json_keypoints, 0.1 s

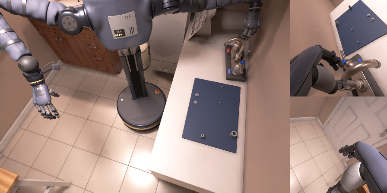R 351 -409 323, 0 0 -100, 100 0 0, 96, tips 15 -12 123, 21 106 124, 4 106 125, -13 107 122, -28 104 102. L 115 709 260, 3 5 -100, -92 39 -1, 26, tips 15 -27 125, 24 -67 125, 6 -68 125, -10 -40 66, -21 -39 59. Base. Camera 800 0 1011, -49 3 -87, 21 97 -8
{"right": {"points": [351.4, -408.9, 443.1, 293.4, -409.0, 323.1, 409.4, -409.0, 323.1], "thumb": [14.9, -12.1, 123.1], "index": [21.1, 105.7, 124.2], "middle": [3.9, 106.3, 125.3], "ring": [-12.5, 106.7, 121.6], "little": [-28.2, 104.4, 102.2]}, "left": {"points": [112.3, 704.0, 380.1, 94.2, 718.4, 260.1, 136.5, 700.6, 260.4], "thumb": [14.9, -26.7, 124.7], "index": [23.9, -67.3, 125.5], "middle": [6.1, -67.9, 125.5], "ring": [-9.5, -39.8, 65.7], "little": [-21.3, -38.8, 59.4]}, "base": [0.0, 0.0, 0.000]}

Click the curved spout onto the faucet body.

{"right": {"points": [351.1, -409.5, 443.0, 293.1, -409.4, 323.0, 409.1, -409.4, 323.0], "thumb": [14.9, -12.0, 123.1]}, "left": {"points": [103.4, 682.3, 382.4, 93.0, 703.9, 263.4, 127.5, 689.4, 263.6], "thumb": [14.9, -31.6, 124.7], "index": [23.9, -62.4, 125.5], "middle": [6.1, -63.0, 125.5], "ring": [-9.6, -39.8, 66.2], "little": [-21.1, -38.8, 59.1]}}
